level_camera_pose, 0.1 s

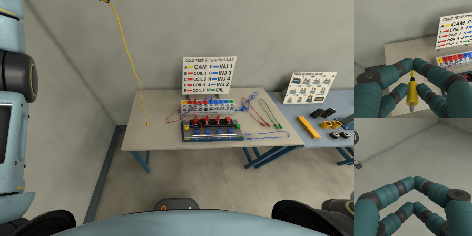R 157 -85 272, -62 -61 49, 71 -71 1, 0, tips 19 -3 129, 19 6 130, -19 5 130, -19 -5 130. L -212 38 497, 11 74 66, 99 0 -17, 0, tips 19 5 131, 19 -6 131, -19 -13 132, -19 11 132. Base. Head -2 52. Camera 1629, 0 79 61, 100 0 0
R539479318438439549571429501000t500500500i500500500m500500500r500500500 L447510374511574566599500483000t500500500i500500500m500500500r500500500 B500500500 E500500

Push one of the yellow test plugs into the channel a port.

R540479318438439549571429501000t500526482i500460466m500462466r500538466 L447509374511574566599500483000t500489494i500519490m500520491r500480491
